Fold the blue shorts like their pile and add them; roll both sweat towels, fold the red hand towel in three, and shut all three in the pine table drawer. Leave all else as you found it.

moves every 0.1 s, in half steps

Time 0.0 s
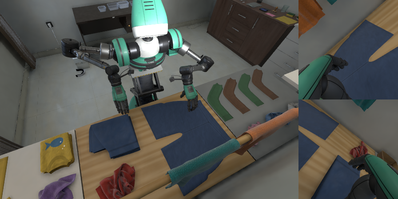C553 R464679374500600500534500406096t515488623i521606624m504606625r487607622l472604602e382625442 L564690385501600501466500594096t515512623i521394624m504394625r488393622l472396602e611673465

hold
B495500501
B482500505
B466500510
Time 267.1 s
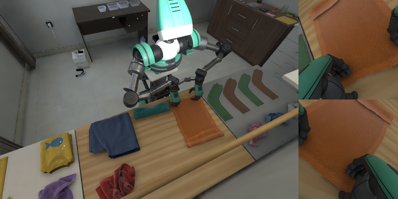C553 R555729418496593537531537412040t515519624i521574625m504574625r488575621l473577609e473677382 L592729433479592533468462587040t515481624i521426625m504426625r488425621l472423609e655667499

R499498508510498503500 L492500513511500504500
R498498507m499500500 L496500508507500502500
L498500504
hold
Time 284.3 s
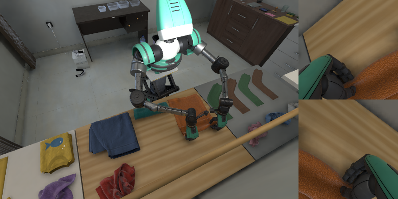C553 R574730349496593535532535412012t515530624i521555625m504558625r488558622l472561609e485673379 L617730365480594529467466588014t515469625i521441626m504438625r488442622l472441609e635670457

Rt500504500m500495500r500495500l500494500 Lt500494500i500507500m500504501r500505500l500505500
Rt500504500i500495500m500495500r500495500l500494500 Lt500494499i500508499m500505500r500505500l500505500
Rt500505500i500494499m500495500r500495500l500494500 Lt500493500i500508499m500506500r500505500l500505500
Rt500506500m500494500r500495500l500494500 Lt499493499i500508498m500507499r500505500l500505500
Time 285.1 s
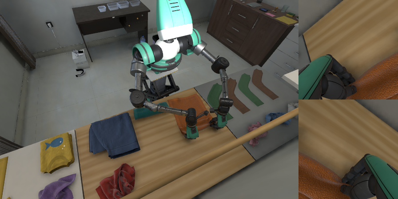C553 R574729349496593535532535412002t515533625i520549625m504551626r487548622l472549610e485673379 L617730365480594529467466588005t516469626i522450626m504447627r487453622l472451609e635670457

Rt505539482i498479490m501488494 Lt500480494i499508497m501505497
Lt502467487i498515493m501507495
Lt503458480i497520490m501509494
R498500501t504539481m501488493
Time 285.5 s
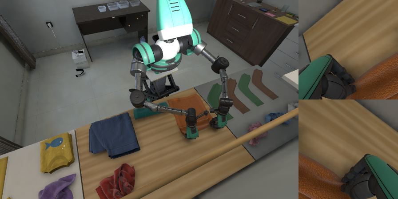C553 R574729349496593535532535412001t515534625i521549625m504551626r487548622l472549610e485673379 L617730365480594529467466588002t516467626i520451625m504450625r487453622l472451609e635670457

R498502501 L501502502
Li497521490
R500502500 L500502500
R500502500 L500502500
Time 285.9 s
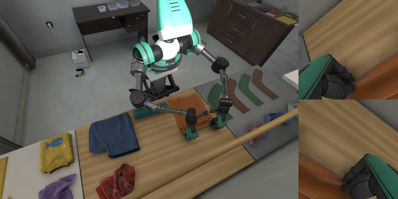C553 R574730349496593535532535412000t515534625i521549625m501550626r487547622l472549610e485673379 L617730365480594529467466588001t516465625i522450626m503449625r487453622l472451609e635670457

Lm502510495
R500504500 L500504500
Lt504460481
R498504501 Li496522489
R498504501 L501504502
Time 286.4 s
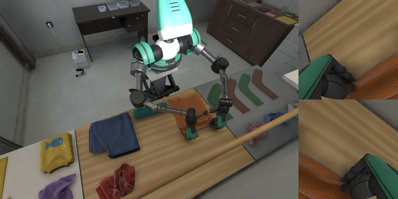C553 R574730349496593535532535412000t515535625i521550625m502550626r487547622l472549610e485673379 L617731365480594529467466588000t516465625i522449626m502449626r487453622l472451609e635670456

hold
R500504500 Lt504461480
L500502500
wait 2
R507500485494500499500 L507500485496500498500
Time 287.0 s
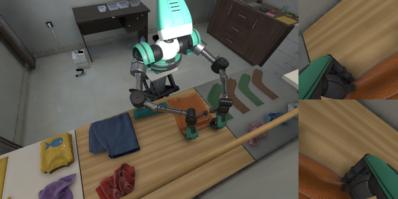C553 R574730349496594535532534412000t515535625i521550625m502550626r487547622l472549610e485673379 L617731365480594529467466588000t516465625i522449626m502449626r487453622l472451609e635670457

R512496469489500496500 L513496471489500496500
R517492455481500491500 L518490457480500493500
R517486453476500491500 L519486451476500491500
R514482462473500490500 L516480461473500490500e508494504
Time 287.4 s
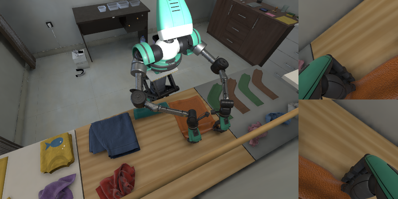C553 R577728339501598522534520408000t515535625i522550625m502550626r487547622l472549610e487673379 L620729356485598515466481592000t516464625i522449626m502449626r487453622l472451609e633670455

R509478476472500489500 L509478476473500490500e519494516
R502474493472500489500e473494497 L504474495472500489500
R497472510470500490500e467492499 L497472510469500488500
R492474523470500490500 L493472525469500488500
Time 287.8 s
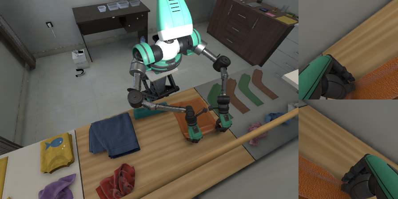C553 R578723338509600500535497406000t515535625i522550626m502550626r487547622l472549610e482671379 L621724354494600494465504594000t516464625i522448626m502449626r487453622l472451609e639669461

R491478532472500489500 L491476532470500490500
R489484533472500489500 L489484533470500490500
R489488533469500488500 L488490531470500490500t504462481
R488494534469500488500 L489494533470500490500
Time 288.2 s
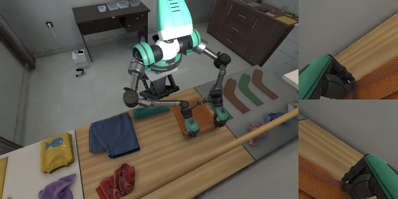C553 R576720344517596478533473410000t515535625i522550626m502550626r487547622l472549610e474673381 L619720360501596472467527590000t516463625i522448626m502448626r487453622l472451609e645673472

R488496534472500489500 L489496533470500490500
R488500534472500489500 L489500536470500490500
R487506537470500490500e484516512 L489506536470498490500e504528546
R487512537470500490500 L489512536471498487500m503512493
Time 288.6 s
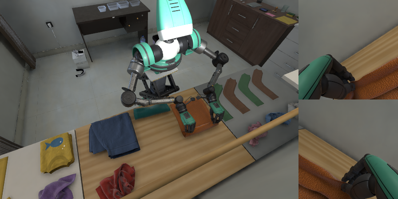C553 R574720350524589461531455416000t515535625i522550626m501550626r487547622l472549610e470677383 L617720366507589454469546583000t516463625i522448626m502448627r487453622l472451609e647679483

R487516537470500490500 L489518536471500487500
R487522537472500489500 L487524537472500489500
R487524537474500489500 L488524538473500490500
R487524537478500491500 L490524534478500491500
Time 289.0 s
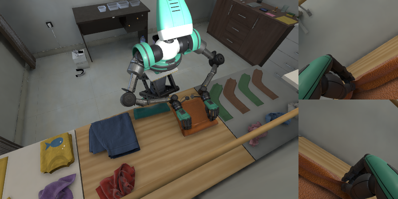C553 R571724358531575442526435429000t515536625i522550626m501550626r487547622l472549610e468683387 L614724374515575435474566571000t517462625i522447626m506447627r487453622l472451609e646686493

R489522533484500495500 L491524532484500495500
R493520525489500496500 L492522523489500496500
R495514516493500498500e505508504 L495516516492500496500
R496508508496500498500 L499508508
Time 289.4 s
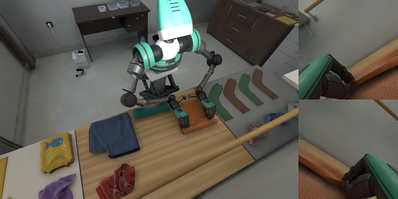C553 R570727362533570436524429434000t515536625i522550626m501550626r487548622l472549610e468687389 L613728379517569430476572565000t517462625i522447626m506447627r487453622l472451609e644690498

L500504503
hold
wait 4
L502498499
hold
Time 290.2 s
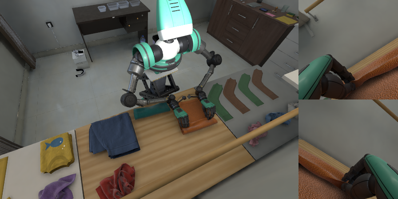C553 R570727362533569436524428434000t515536625i522550626m501550626r487548622l472549610e468687389 L613728379517569430476572565000t517462625i522447626m506447627r487453622l472451609e644690498

hold
hold
R500500503501500502500t504533484i497482491m503492495r500502500l500502500 L500500503501500502500t503468484i497521490m499510494r500497500l499498500
R499500506504500502500t501514494i499498498m502503498r500507500l498511501 L498498507504500502500t500487494i499502499m498496498r499489501l498490501
R498498507511502504500t500491500i499516501m500520501r499523500l499524501 L497496510510500503500t499511499i499485499m498486499r499480501l499479501
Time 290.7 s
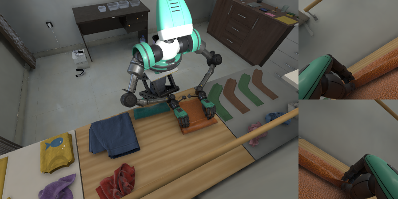C553 R570727363532571438525430433002t516537624i522553626m503554626r487552622l471555610e468687389 L613728380516571431475570567002t516462624i522445627m505444626r487447622l471446610e644690498

R496496511515500507500t499482500i499523499m500526501r499525500l500525500 L497496510516500505500t499520500i499479499m499483499r500478500l500477500
R496492511520500507500t499478500i499524498m502522499r501519500l502517499 L496494511520500507500t499523500i499479498m499486498r501485499
R496490511524500509500t499486500i500514499m502509498r501509499 L494492512524500509500t499515500i500487499m500488499r501491499l501491499e516472491
R497486510528500511500t500496500i500504500m501501499l501503499 L494486509528500511500t499505500i500496500m500494500r500494499l501494499
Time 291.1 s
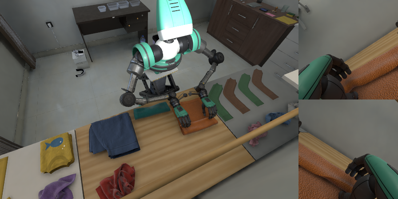C553 R569726366527582450528443423044t515517624i521577625m504577625r487575622l472576610e467685388 L612727382512582443471557577043t515483624i521424625m504426625r487428622l472425609e647686498

R499480506531500512500 L498480504531500512500t500500501r500496500
R502472496534500512500r500501500 L502472496534500512500i500501500
R505472486534500512500e504466482 L505470486534500512500t500499500i500501500
R507480480534500512500e509466481 L506478478535500514500
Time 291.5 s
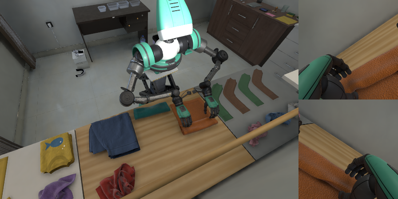C553 R569722365520594471532466412042t515518624i521575625m504576625r487576622l472578609e467679385 L612722381504593465467535588043t515482625i521424625m504425625r487424622l472422609e650679492

R508490474535500514500 L508492474535500514500
R510498473535500514500 L508498474535500514500
R511498472534500512500 L510498473534500512500
R510500473532500513500 L510498473534500512500
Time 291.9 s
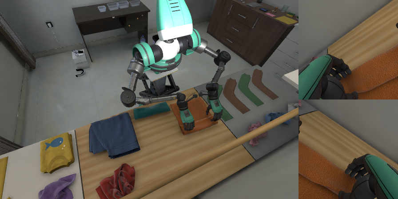C553 R571721360511599496534493406042t515518624i521575625m504576625r487576622l472578609e470675382 L614722377495599489465508593043t515482624i521425625m504425625r487424622l472422609e649674482

R509500471532500513500 L510500473534500512500
R509506471534500512500 L511504472534500512500e481480440
R510510470534500512500 L510510470534500512500e475482439
R510516470534500512500 L510516470534500512500
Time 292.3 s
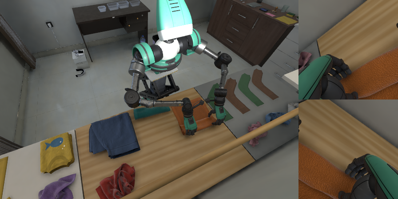C553 R572723355501598521534519408042t515518624i521575625m504576625r487576622l472578609e477674380 L616723371486598515465481592043t515482624i521425625m504425625r487424622l472422609e645670469

R511516472530500510500 L509518471531500512500
R507512482518500507500 L507512482519500509500
hold
R498498501500500500500 L501498502
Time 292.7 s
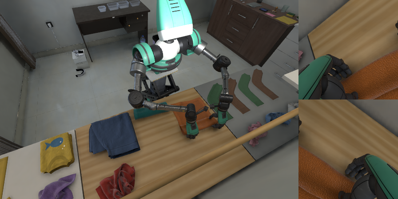C553 R573725352497595532533531411042t515518624i521575625m504576625r487576622l472578609e483673380 L617725369481595526467469589043t515482624i521425625m504425625r487424622l472422609e639669461

hold
hold
R500508500501500502500 L502510499502500499500
R500516500504500502500 L500516497503500500500
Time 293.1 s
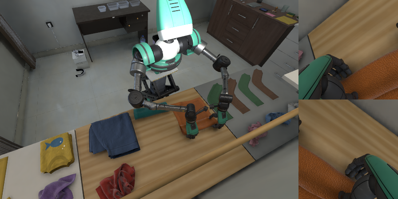C553 R573726352497594533533532411042t515518624i521575625m504576625r487576622l472578609e483674380 L617726369481595527467468589043t515482624i521425625m504425625r487424622l472422609e639669461

R501520502 L500520497504500502500
R500518500503500500500 L500518497504500502500
R500512500503500500500
L500504500
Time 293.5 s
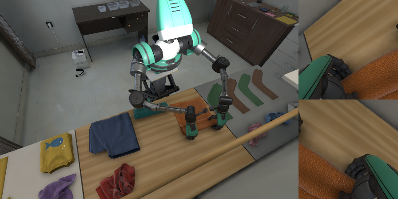C553 R573729352496593535533535412042t515518624i521575625m504576625r487576622l472578609e484675380 L617729368480594529467466588043t515482624i521425625m504425625r487424622l472422609e637671459

hold
hold
Rt500503500i500498500m500497500r500497500l500497500 Lt500497500i500503500m500503500r500503500l500504500
R498500501t500505500i500496500m500495500r500495500l500495500 Lt500495500i500505500m500505500r500505500l500506500
Ri500496500m500495500r500495500l500495500 Li500505500m500505500r500505500l500506500
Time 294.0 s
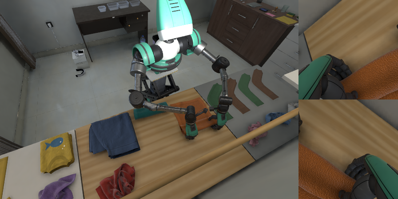C553 R573729353496593535533535412036t515521624i521573625m504572625r487572622l472574609e484675380 L617730368480594529467466588036t515479624i521428625m504428625r487428622l472426609e637671459

R500500500t500504500i500496500m500495500r500495500l500495500 L500500500t500496500i500505500m500505500r500505500l500506500
R500500500t500504500i500496500m500495500r500495500l500495500 Lt500496500i500505500m500505500r500506500l500505500
Rt500504500i500496500m500495500r500495500l500495500 Lt500496500i500505500m500505500l500505500
Rt500504500i500496500m500495500r500495500l500495500 Lt500496500i500505500m500505500r500506500l500505500
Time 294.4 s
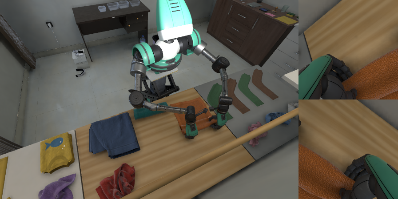C553 R573729353496594535533534412027t515525624i521568625m504566625r487566622l472568609e484675380 L617730368480594529467466588026t515475624i521434625m504434625r487434622l472432609e637671459

Rt500504500i500496500m500495500r500495500l500495500 Lt500496500i500505500m500505500r500506500l500505500
Rt500505500i500496500m500495500r500495500l500495500 Lt500495500i500505500m500505500r500506500l500505500
Rt500505500i500496500m500495500r500495500l500495500 Lt500495500i500506500m500505500r500506500l500505500
Rt500505500i500495500m500495500r500495500l501495500 Lt500494500i500506500m500505500r500506500l500504500
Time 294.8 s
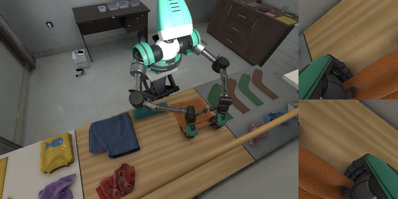C553 R573729353496594535533534412017t515530625i521563625m504561626r487560622l472562609e484675380 L617730368480594529467466588017t515471625i521439626m504440625r487441622l472439609e637671459

Rt500505500i500495500m500494500r500495500l501495500 Lt500494500i500506500m500505500r500506500l500504500
Rt500506500i500495500m500494500r500495500l500495500 Lt500493500i500507500m500505500r500506500l500504500
Rt500507500i500495500m500494500r500495500l500495500 Lt499492499i500508499m500506500r500506500l500504500
Rt500508499i500494500m500493499r500495500l500495500 Lt499495499i500510498m500506499r500506499l500505500
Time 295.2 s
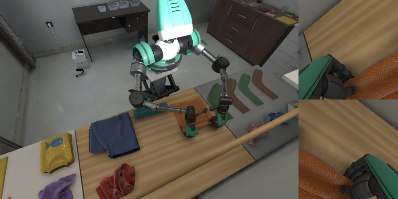C553 R573729353496594535533534412010t515532626i521559626m504556627r487555622l472556609e484675380 L617730368480594529467466588010t515469626i521444627m504445626r487448622l472443609e637671459

Rt500505499i500493500m500492499r500494500l500495500 Lt499497499i500510498m500507499r500506499l500505500
Ri500492499m500491498r500494500l500495500 Lm500507499l500505500
Ri500491498m500497498r500495500l500495500 Li499503499l501505500
Ri500491498 Lt500486497i499506498m500503499
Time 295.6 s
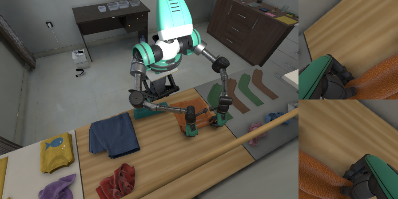C553 R573729353496594535533534412009t515530626i522554626m503553627r487549622l472550609e484675380 L617730368480594529467466588009t515472626i521447626m504449626r487453622l472450609e637671459

Lt502472491i498513495m501505496
Rt501520494i498492497m501492497 Lt504461483i498521491m501509494l500501500
Rt503534487i498486493m501489495 Lt505459481i497523490m501511494
Rt505543480i497481490m501486494
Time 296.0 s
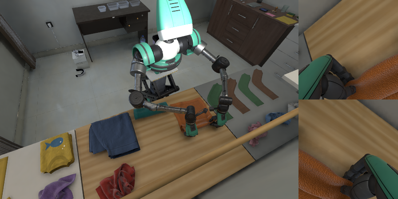C553 R573729353496594535533534412005t515532625i523552626m503552626r487548622l472549609e484675380 L617730368480594529467466588005t515469625i521449626m504449626r487453622l473451609e637671459

Lt505460481
R500502500 L500502500t504459481i497522490m500511494
Rt505540481 Lm500512494
Ri497480491 L500502500
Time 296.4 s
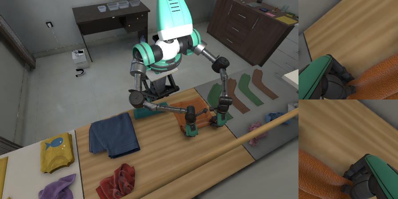C553 R573729353496593535533534412004t515533625i522552626m501551626r487548623l472549609e484675380 L617730368480594529467466588004t515468625i521449626m501450626r487452622l473451609e637671459

R500504500t505541481 L501502502t505458481i497523489
Ri497479490m504487493 L501504502
hold
R498502501i499478490 L501504502
R498504501 Lt505458480
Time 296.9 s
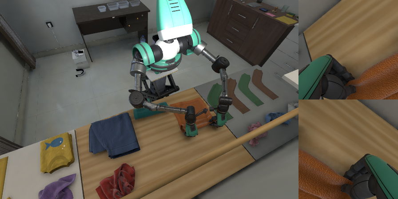C553 R573730353496594535533534412004t514534625i521553626m501552627r487548623l472549609e484675380 L617730368480594529467466588004t515468626i522449626m501450626r487452622l473451609e637671459

L501504502
R500504500 L501506502
R500504500
hold
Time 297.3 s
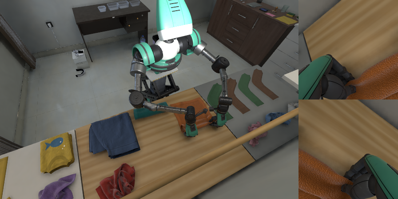C553 R573730353497594535533534412004t514534625i521554626m501552627r487548623l472549609e484675380 L617730368480594528467466588004t515468626i522449626m501450626r487452622l473451609e637671459

R498504501
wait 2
R504500485494500499500e503492498 L507502485496500498500
R510498470488500497500 L513498471489500496500
R517492455481500494500 L518492457481500491500
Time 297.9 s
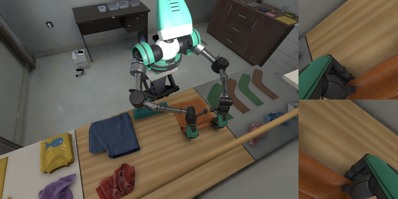C553 R575730349498595530533529410004t514534625i521554626m501552627r487548623l472549609e485674380 L618730364482595524467471590004t515468626i522448626m501450626r487452622l473451609e636671458

R519488451476500491500m504486493 L522488452476500491500
R516482461474500489500 L518482460473500490500
R509478476473500490500 L511480474472500489500
R502474493470502490500 L504474495470498490500
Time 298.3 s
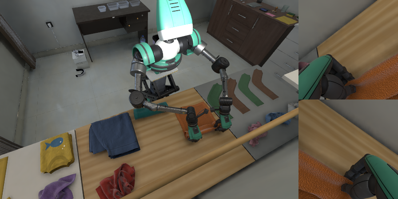C553 R578726340505599512535509407003t514535625i521554626m503552627r487548623l472549609e484674380 L622726356489599505466491593004t515468625i522448626m501449626r487452622l473451609e637671459

R497472510469502488500 L498472511470498490500e535498544
R494472522471500487500 L495472524469500488500
R490476527472500489500 L491474529469500488500
R488482531470500490500e466502505 L491482532470500490500
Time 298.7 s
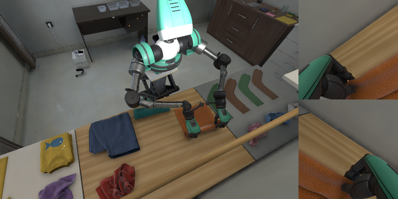C553 R577721344513599490534486407003t515535625i521554627m503553627r487549623l472549609e477675381 L621721360497598483465515593004t515467625i522448626m501449626r487452622l473451609e644672469

R489488533470500490500e470504507 L491488532470500490500
R489492536470500490500e474510509 L489494533472500489500
R487496537472500489500 L489496536471500487500
R486500535471500487500 L487502537469500488500
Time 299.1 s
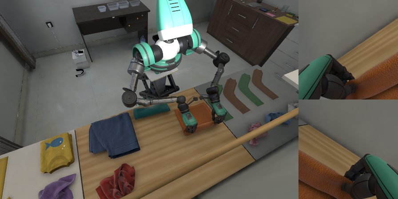C553 R575719351521593468532463413003t515536625i521555627m503553628r487549623l472549609e472677383 L619719366505592462468537587004t515467625i522448626m501449626r487452622l473451609e647676480

R488506534469500488500 L489504536469500488500
R489510536470500490500 L490512534469500488500m504512493
R487516537470500490500 L490518534470500490500e494532546
R487520537472500489500 L487522537472500489500m502513493e492532543
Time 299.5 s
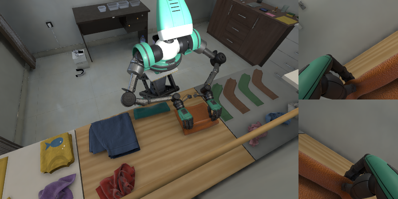C553 R572721357528581449528442423003t515536625i521555627m503553628r487549623l472549609e469682386 L616721373511581443472558577003t517466625i523448626m509449627r487453622l473451609e647683491

R487522537473500490500 L487522537473500490500e488532541
R487522537478500491500 L489524536478498491500e487528537
R489520533482500493500 L491522532482498493500e490522530
R492518526489500496500 L492520526488500494500
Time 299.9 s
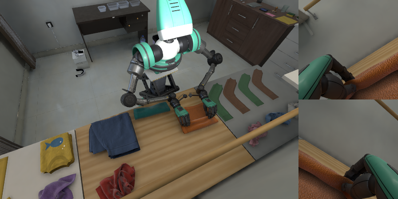C553 R570725364532571438525430433003t515536625i521555627m503553628r487549623l472549609e468687389 L614726380516571432475570567003t517466625i523447626m508448627r487453622l473451609e645689499

R495514516493500498500 L495514516492500496500
R496506508 L499506508
hold
hold
R500502500
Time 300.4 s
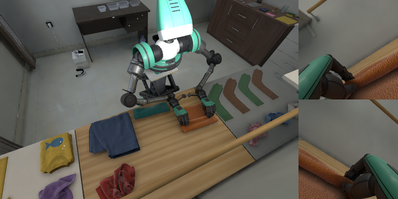C553 R570726366533570436524429434003t515536625i521555627m503553628r487549623l472549609e468689390 L613727382517569430476572565003t517466625i523447626m508448627r487452622l473451609e644690501

L502500499
R502500496 L502500496
R503500490 L504500492
R503500488 L504500489
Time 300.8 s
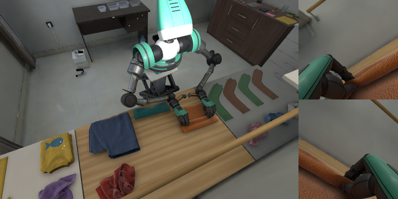C553 R570727365533570436524429434003t515536625i521555627m503553628r487549623l472549609e468689390 L614727381517569430476572565003t517466625i523447626m508448627r487453622l473451609e644690500

R503502490 L503500490
L502500493
R500500497
hold
